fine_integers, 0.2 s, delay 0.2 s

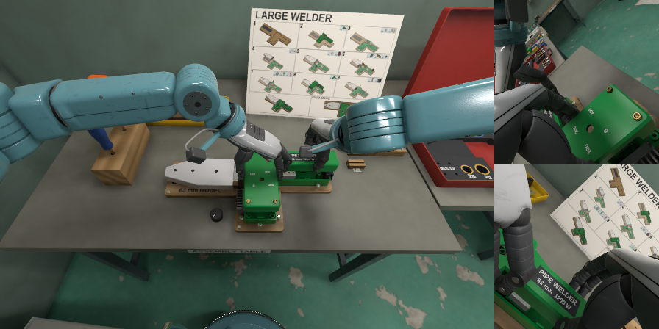R 514 -116 862, 0 0 -100, 99 11 0, 37, tips 15 20 124, 24 72 125, 6 72 125. L 457 8 863, -1 0 -100, -11 99 0, 67, tips 15 -9 125, 23 -91 128, 7 -91 125. Base. Head 6 53. Camera 179 8 1265, 59 6 -80, 10 -100 0
51386,-11632,86217,-20991,-23330,54,3720,1480,1954,12416,2388,7178,12514,613,7170,12526,45654,759,86334,1659,-31318,6,6749,1516,-874,12489,2336,-9146,12793,654,-9100,12526,0,0,0,991,9317

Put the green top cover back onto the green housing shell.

51394,-11623,84617,-20935,-23386,-62,2247,1979,6283,10703,2136,4885,11813,530,4877,11615,45641,726,84713,1659,-31325,-5,5253,1696,-5286,11390,2245,-7599,12885,573,-6423,12027,-4,6,0,1015,9316
